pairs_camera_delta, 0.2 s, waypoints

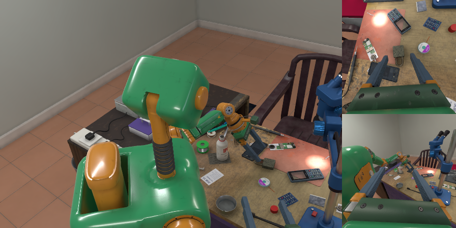R 217 211 816, -2 -50 87, 99 12 10, 80. L 345 147 1356, 63 71 31, -41 64 -65, 64. Camera 1018, -9 -80 -59

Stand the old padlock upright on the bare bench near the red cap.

R: position x=+1 y=+0 z=+0 rotation rx=+0.1 ry=+0.0 rz=+0.0 | L: position x=+21 y=+20 z=+10 rotation rx=+0.1 ry=+0.1 rz=-0.3
